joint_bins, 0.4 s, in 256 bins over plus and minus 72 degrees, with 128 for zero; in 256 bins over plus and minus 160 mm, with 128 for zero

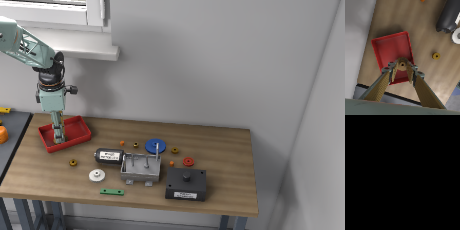R joints 9 54 82 0 44 69, 931 -146 47, 0 0 -100, -98 -21 0, 34. Torso joints 143. Camera -290 -601 1237, 76 1 -65, 6 -100 5

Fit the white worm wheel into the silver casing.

131 120 132 128 133 109 55 128
